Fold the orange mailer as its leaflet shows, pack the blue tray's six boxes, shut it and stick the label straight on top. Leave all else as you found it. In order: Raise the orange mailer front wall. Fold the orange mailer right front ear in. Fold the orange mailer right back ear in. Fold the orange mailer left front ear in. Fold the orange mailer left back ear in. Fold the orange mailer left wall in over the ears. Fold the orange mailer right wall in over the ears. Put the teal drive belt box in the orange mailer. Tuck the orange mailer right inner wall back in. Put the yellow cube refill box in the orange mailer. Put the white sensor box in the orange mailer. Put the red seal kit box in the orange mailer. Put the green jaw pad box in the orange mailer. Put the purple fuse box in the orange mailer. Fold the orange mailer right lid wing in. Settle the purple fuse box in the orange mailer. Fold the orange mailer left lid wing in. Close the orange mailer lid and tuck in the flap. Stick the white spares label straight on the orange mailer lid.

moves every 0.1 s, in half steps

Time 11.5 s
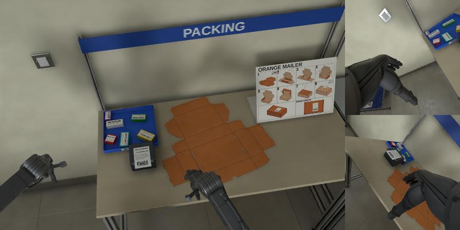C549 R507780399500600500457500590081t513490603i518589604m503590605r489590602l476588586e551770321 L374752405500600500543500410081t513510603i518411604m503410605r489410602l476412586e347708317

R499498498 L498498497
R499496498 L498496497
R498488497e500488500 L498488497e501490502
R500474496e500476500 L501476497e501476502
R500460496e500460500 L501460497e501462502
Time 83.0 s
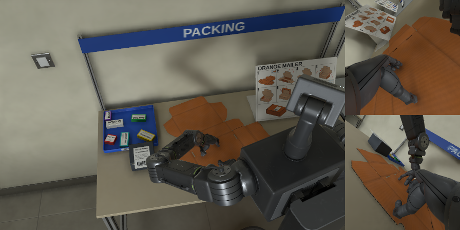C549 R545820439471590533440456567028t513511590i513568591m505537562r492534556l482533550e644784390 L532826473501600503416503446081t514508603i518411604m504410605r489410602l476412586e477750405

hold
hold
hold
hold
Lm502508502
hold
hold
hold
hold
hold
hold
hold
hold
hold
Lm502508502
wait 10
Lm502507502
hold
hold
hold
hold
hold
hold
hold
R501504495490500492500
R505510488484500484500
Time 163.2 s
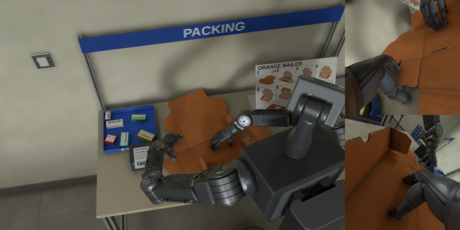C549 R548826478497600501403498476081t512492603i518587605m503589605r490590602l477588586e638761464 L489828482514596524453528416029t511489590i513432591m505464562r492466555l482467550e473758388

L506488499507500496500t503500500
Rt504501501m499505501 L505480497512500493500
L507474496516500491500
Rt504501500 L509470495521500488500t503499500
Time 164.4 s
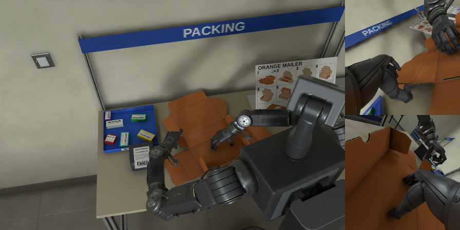C549 R548826478497600501403498476081t514492603i518587605m504590605r490590602l477588586e638760464 L495812482532576556462565434027t515488590i513433591m505464562r492466555l482467550e479768375

L534478510
L540484514502500499500
L543490519497500502500
L548496523488500507500t500501500
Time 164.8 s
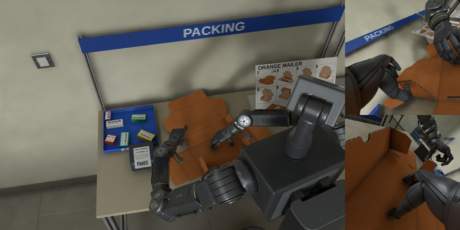C549 R548826478497600501403498476081t514493603i518587605m504590605r490590602l477588586e638760464 L502809485533574559463567436027t515488590i513433591m505464562r492466555l482467550e481770376

Rt502501500 L551500528478500510500t499501500
L553508531471500514500e455436566
Rm499506500 L554516533468500516500t499501500
L550528531465500520500t499501500
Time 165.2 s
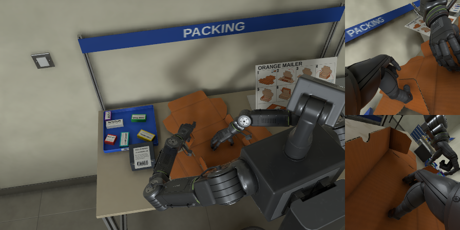C549 R548826478498600501403498476081t514493603i518587605m504590605r490590602l477588586e638760464 L512811490527584547459554427028t514489590i513433591m505464562r492466555l482467550e475761386

L545536529465500520500
L536544525465500520500
L526552524465500520500
L518556522467500519500
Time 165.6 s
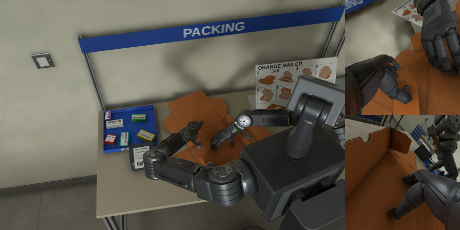C549 R548826478498600501403498476081t514493603i518587605m504590605r490590602l477588586e638760464 L520818494517594528454533418029t513489591i513433591m505464562r492466555l482467550e475743408

Rt501500501m499505501 L512554521471500517500
L508538514479500512500
L504512507
L503460501498502504500
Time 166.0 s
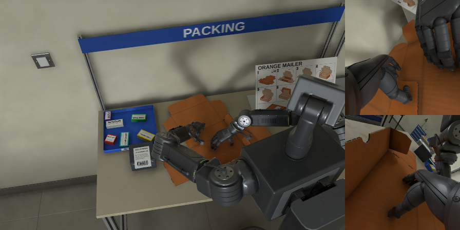C549 R548826478497600501403498476081t513493604i518587605m503590606r490590602l477588586e638760464 L521825497509598515452518414029t513489590i513433591m505464562r492466555l482467550e483738419

Rt501501500m499506500 L498408497501504502500
L485380479500506500500
L468384454497506499500
Rt501500500 L446422423497506499500
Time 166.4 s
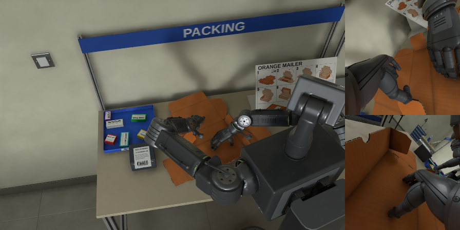C549 R548826478497600501403498476081t514493603i518587605m503590606r490590602l477588586e638760464 L519808494509598516449518416029t513489591i513433591m505464562r492466555l482467550e478718420

L429464398497506499500
L417494382499506498500
Rt501500500 L414506377499508498500
Rm499505499 L413510375499508498500e424540345
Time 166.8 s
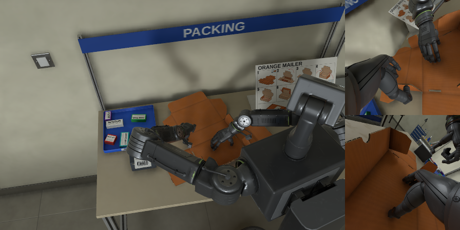C549 R548826478497600501403497476081t513493603i518587605m503590606r490590602l477588586e638760464 L506803475509598515447518417029t513489591i513433591m505464562r492466555l482467550e463714402

L414512377
Rt501501500 L414524381499506498500
L417542389500506500500
Rt501501500 L426576413500508500500
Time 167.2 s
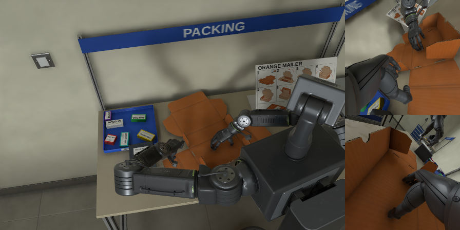C549 R548826478498600501403498476081t513493603i518587605m503590605r490590602l477588586e638760464 L491807454510598514444518419029t513489591i513433591m505464562r492466555l482467550e455723375

L441602442
L463588468500504500500e515564482
L483550487e508530498
Rm500505501 Le501506502
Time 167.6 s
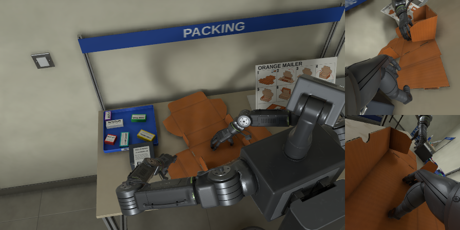C549 R548826478498600501403498476081t513492603i518587605m503590604r490590602l477588586e638760464 L483821447511598514441518421029t513489591i513433591m505464562r492466555l482467550e457735368

hold
hold
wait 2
L498500501
L498498501
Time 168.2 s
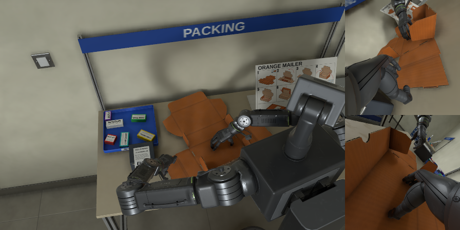C549 R548826478498600501403498476081t513492603i518587605m503590605r490590602l477588586e638760464 L483822447510598514442518421029t513489591i513433591m505464562r492466555l482467550e457735368

hold
hold
Rm499506501
hold
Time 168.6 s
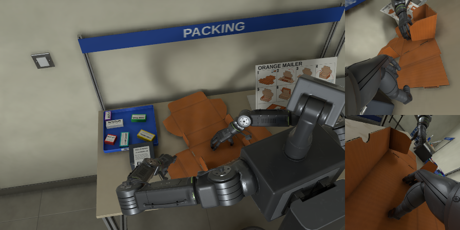C549 R548826478497600501403498476081t513492603i518587605m503590605r490590602l477588586e638760464 L483821447510598514441518421029t513489591i513433591m505464562r492466555l482467550e457735368

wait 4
Rt500501500
Rm500506499
hold
hold
hold
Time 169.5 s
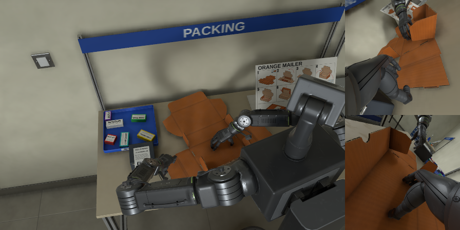C549 R548826478498600501403498476081t513493603i518587605m503590605r490590602l477588586e638760464 L483822447510598514442518421029t513489591i513433591m505464562r492466555l482467550e457735368

hold
L500514500495500503500
L502528499491500505500
L503538501488500507500
L503538501489500509500
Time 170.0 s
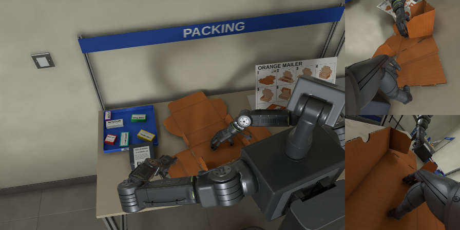C549 R548826478498600501403498476081t513493603i518587605m503590605r490590602l477588586e638760464 L483825447508599510441513420029t513489591i513433591m505464562r492466555l482467550e457735371

L503530501
L505520501
Rm499505501 L508508502
L512504505
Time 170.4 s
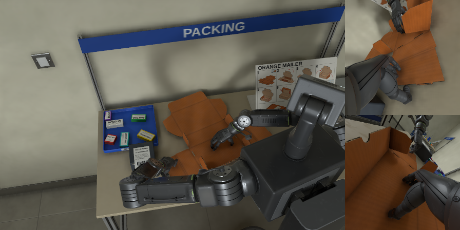C549 R548826478498600501403498476081t513493603i518587605m503590605r490590602l477588586e638760464 L484829447505600507441509420029t513489590i513433591m505464562r492466555l482467550e458736374

L512504505
L509504504t501500500
L506504503t501499500
Rm500505500 L506504503t502498500
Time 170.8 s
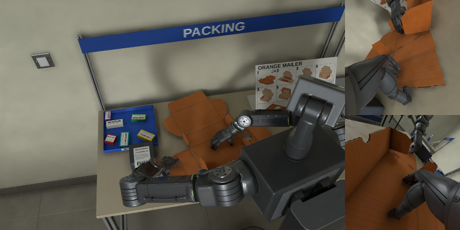C549 R548826478497600501403497476081t513492603i518587605m503590605r490590602l477588586e638760464 L485829447505600507441508420030t511490591i513433591m505464562r492466555l482467550e458736375

L505502504
L505498504
L506494503504500495500t503497499
Rt501501500 L506486503511500491500
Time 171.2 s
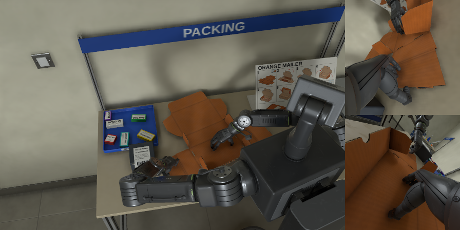C549 R548826478497600501403498476081t513492603i518587605m503589605r490590602l477588586e638760464 L485829447505600507441509420030t512491591i513433591m505464562r492466555l482467550e458736375

Rm500506500 L507478500517500485500
L508472502524500481500t503496498
L508468502530500476500
L511466503535500473500t504495498e523552436
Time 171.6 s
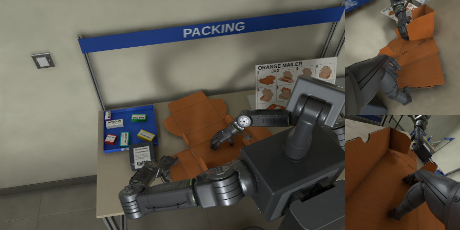C549 R548826478497600501403497476081t513492602i518587605m503589605r490590602l477588586e638760464 L485824447515597519442524422031t511491592i513433591m505464562r492466555l482467550e459741366

L514462504537500472500t504495497e528554437
L515462505538498473500t505494497e532554444
Rm501507500 L520462507539498472500e536554454
L524464509539498472500e539556463
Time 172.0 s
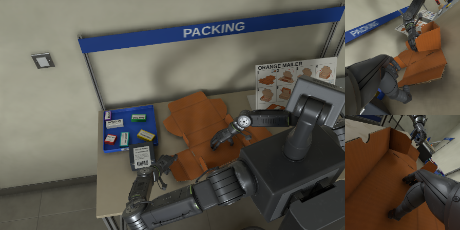C549 R548826478497600501403497476081t513492602i518587605m503589605r490590602l477588586e638760464 L486817448529587539448549430027t513488590i513433591m505464562r492466555l482467550e463749356

Rm501508500 L528468512536498474500e539556472
L523478512527498479500e537550481
L497500499506498494500t502502500e521528488
L468526489485500511500t502503501e506506494
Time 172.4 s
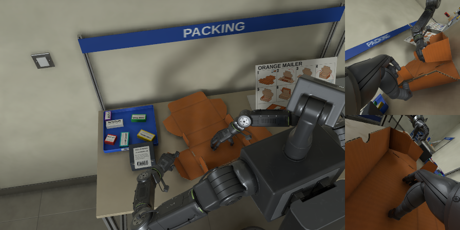C549 R548826478497600501403498476081t513493602i518587605m503590605r490590602l477588586e638760464 L489812449538576552454565439023t515484589i513433591m505464562r492466555l482467550e468756352

L460550486471500522500t501504501e498498504
L467562491466500525500t498503501e494496517
L487564498464498526500
L500556504464498526500
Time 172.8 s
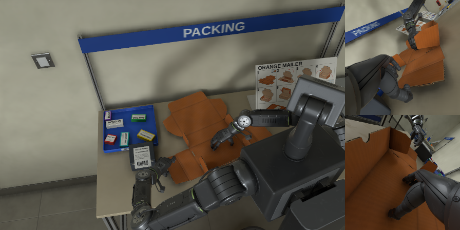C549 R548826478497600501403498476081t514493602i518587605m504590605r490590602l477588586e638760464 L484822447527589536447545428027t514488590i513433591m505464562r492466555l482467550e468756354

L508538507476500519500t499501500
L513518506t499501500
L513500506507500496500
L512488505521500485500
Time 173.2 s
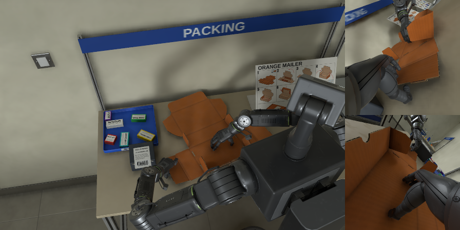C549 R548826478497600501403498476081t514493603i518587605m504590605r490590602l477588586e638760464 L485827448520594528444534425028t513489590i513433591m505464562r492466555l482467550e467755358

Rt499500500 L510478501529500478500
L507472500533500476500
L506468499531500477500e537538476
L505468501529500478500e539540480
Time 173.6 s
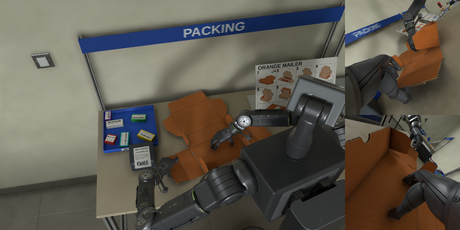C549 R548826478497600501403498476081t513493602i518587605m504590605r490590602l477588586e638760464 L487822448532584543450554433029t513489590i513433591m505464562r492466555l482467550e472761354

L510466501523500484500e535532480
L515460505516500488500e525522483
L519452509509502492500e514510485
L523446512506506494500
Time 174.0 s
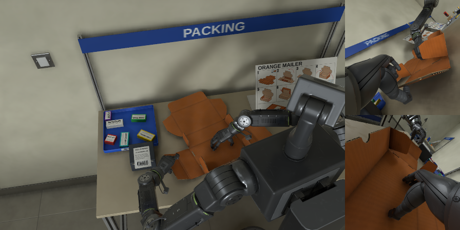C549 R548826478497600501403498476081t513493602i518587605m503590605r490590602l477588586e638760464 L490815449539576552454565439029t513489591i513433591m505464562r492466555l482467550e477765350

L528440516504510495500
L535438521505516497500
L546440527503518498500t500499500
Rm500506500 L558444531502518499500
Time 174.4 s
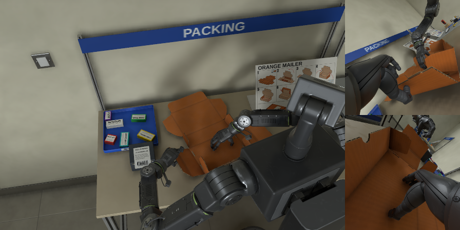C549 R548826478497600501403498476081t513493602i518587605m503590605r490590602l477588586e638760464 L496804452545574551451568445029t513489591i513433591m505464562r492466555l482467550e475763351

L569448539500518500500
L579456544498518501500e488494547
L585466546498516501500e494500552
L588476544500512500500e501506553
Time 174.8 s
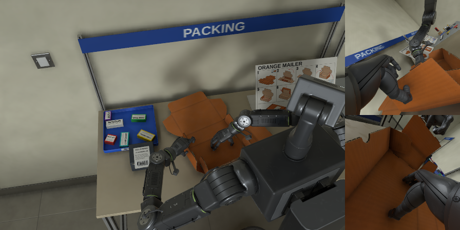C549 R548826478497600501403498476081t513493602i518587605m503590605r490590602l477588586e638760464 L510796459549575545445567450028t513489591i513433591m505464562r492466555l482467550e473762359

L584490541
L568498532500502500500
L514500508497502502500
L456498480496500505500
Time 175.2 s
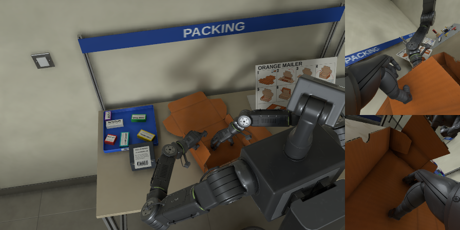C549 R548826478497600501403498476081t513493602i518587605m503590605r490590602l477588586e638760464 L521795465550575543443566451028t513488591i513433591m505464562r492466555l482467550e474764365

L414502460494500506500
L403508453494500506500
L401514454492500507500e475466466
L401516454493500508500t500501500e477466469
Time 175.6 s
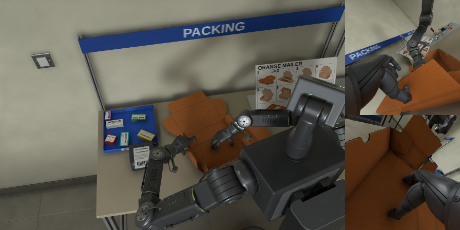C549 R548826478497600501403498476081t513493602i518587605m503590605r490590602l477588586e638760464 L506796458547578540441562449028t513488591i513433591m505464562r492466555l482467550e470759359

L401514454493500508500e477466472
L405508456495500507500e480468474
L433504469496500505500
L465500483
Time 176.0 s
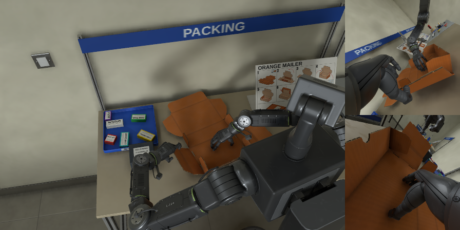C549 R548826478497600501403498476081t513493602i518587605m503590605r490590602l477588586e638760464 L490797450544582538438558447029t513489591i513433591m505464562r492466555l482467550e466754354

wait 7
Rm500505500
hold
hold
Rm500505501
hold
hold
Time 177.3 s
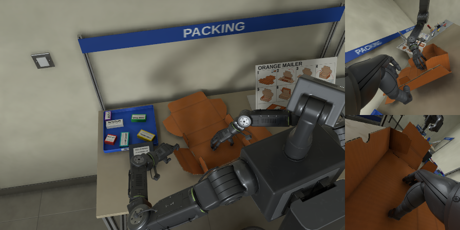C549 R548826478497600501403497476081t513493602i518587605m503590605r490590602l477588586e638760464 L489797449543582538438557447029t513489591i513433591m505464562r492466555l482467550e466753354

hold
L505490541498504520500t500498500i500501500
L513478582495508540500t500494500i500506499m500500499r500500499l500500499
L521476615496510556500t500498500i500502500m500499500r500501500l500500501
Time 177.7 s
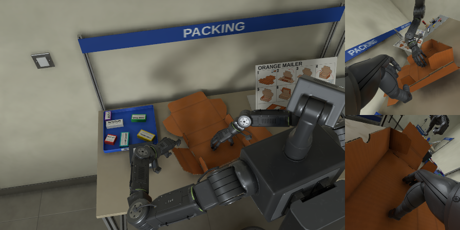C549 R548826478497600501403497476081t513493602i518587605m503590606r490590602l477588586e638761464 L490796458533588535429547448024t513486591i513436591m505464562r492466555l482467549e465752359

L528486620496508560500t501496500i501504500m500500501l500500501
Rm501506500 L536504618496508560500m500500501r500500501
L543518614496508560500i501505500
L546534610497508558500t500498500
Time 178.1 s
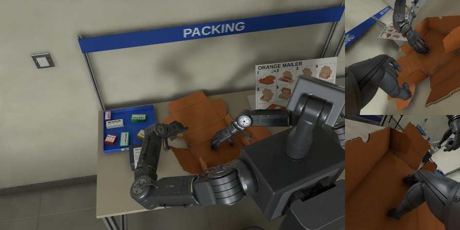C549 R548826478497600501403497476081t513493602i518587605m504590606r490590602l477588586e638760464 L495797478501595531414517452019t514483591i514440591m505463563r492466556l482467551e466751380

L545548601497506550500t500498500i500504500
L534572575499504533500t500497500i500503500
L522590545t501496500i500503500
L510580517
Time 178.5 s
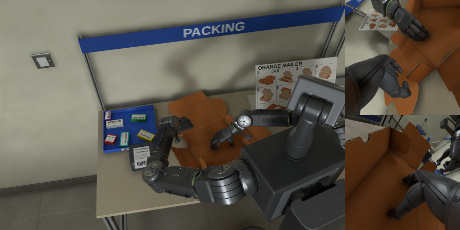C549 R548826478497600501403497476081t514493602i518587605m504590605r490590602l477588586e638760464 L501810491485594530411500454014t514480591i514443591m505463563r492466556l482467551e475754397

L503552505t500497500i500503500
L500528500t500497500
Rm500505499 L499518498t500497500i500505500
L499512498t500497500
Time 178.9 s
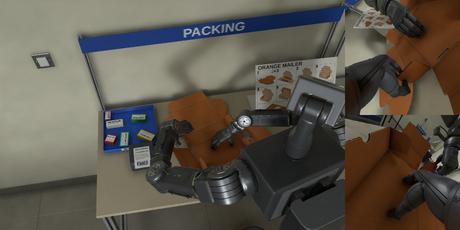C549 R548826478497600501403498476081t513493602i518587605m504590605r490590602l477588586e638760464 L501815491484594530411500454008t514476591i515447592m505463563r492466556l482467551e478757398

Lt500497500
Lt500497500i500501500
Lt501497498i501505498m500500499r500500499l500500499
Rm500504501 Lt501491495i502510495m500500497r500500497l500500498
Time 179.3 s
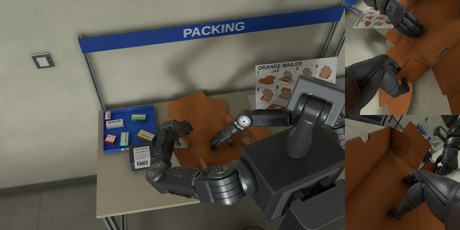C549 R548826478498600501403498476081t513493602i518587605m504590604r490590602l477588586e638760464 L501816491484594530411500454002t515472590i515451591m505463562r492466555l482467550e478757398

Lt502488494i503513493l501500498
Lt502484491i503514491m500500497r500500497l501500498
Li503512492m500500497l501500498
Lt502484491i503514491r500500498l500500498
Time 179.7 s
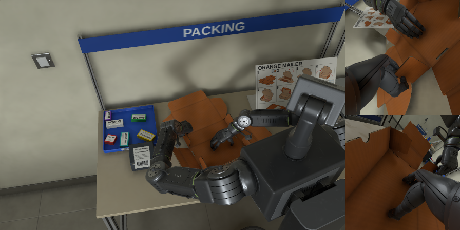C549 R548826478498600501403498476081t513493602i518587605m503590605r490590602l477588586e638760464 L501816491484594530411500454000t515468589i516456589m505463558r492466552l483467547e478757398

Lt502483490i503516490m500500497r500500498l500500498
Lt503482489i504517489r500500498l500500498
Lt503480486i504518486m500500497r500500498
Rm500504501 Lt503479485i504519485r500500498l500500498
L499502498m500500498
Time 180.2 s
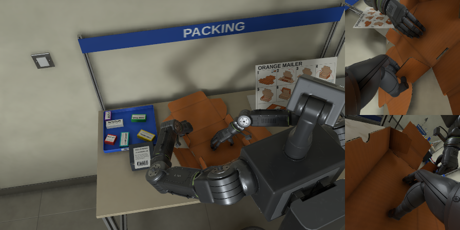C549 R548826478498600501403498476081t513493602i518587605m503590605r490590602l477588586e638760464 L501816491484594530411500454000t515468590i516457590m505463555r492466549l482467545e478757398

L503496489m500499498r499499499l500499499
L508490479
L513484467e477490472
Rm499504501 L517484458t504479484i505519484r500499499l500499499
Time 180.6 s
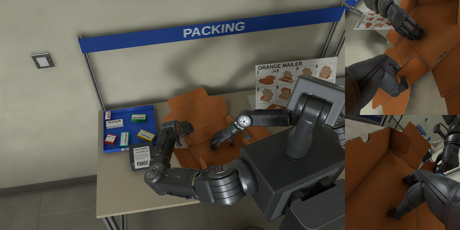C549 R548826478498600501403498476081t514493602i518587605m504590605r490590602l477588586e638760464 L502814488484594530411500454000t514468590i516457591m505462553r491466548l482466544e476756395

L521486453
L522492450
L524500449
L524508449
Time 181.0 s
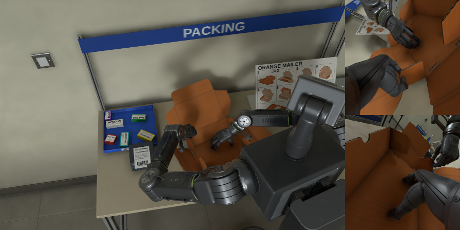C549 R548826478497600501403498476081t513493602i518587605m503590605r490590602l477588586e638760464 L506811481484594531411500453000t514468590i516456591m505462553r492465547l482465543e472755389

Rm499503501 L524516449
L524522449
L521528453i505519482r500499500
Rm500503501 L518532459
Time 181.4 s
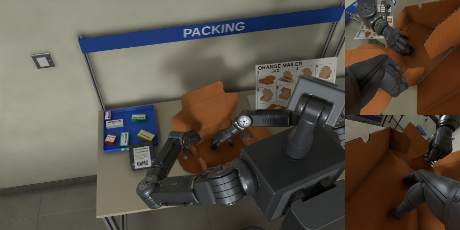C549 R548826478497600501403497476081t513493602i518587605m503590605r490590602l477588586e638760464 L510813472484594531411500454000t514468590i516456591m505462553r492465547l482465543e470756382

L512530470
L508528479
L503526489
L499524498
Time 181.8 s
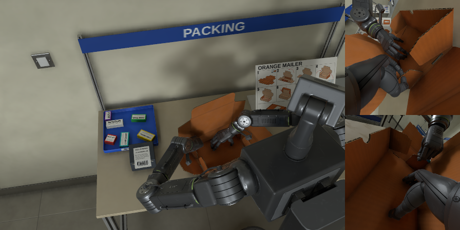C549 R548826478497600501403497476081t513493602i518587605m503590606r490590602l477588586e638760464 L512816468484594531411500454000t515468589i516456591m505462553r492464547l482465543e470758379

Rt501500500 L495520503
Rm501503500 Lt503479486i504519485
hold
Rm501502500
hold
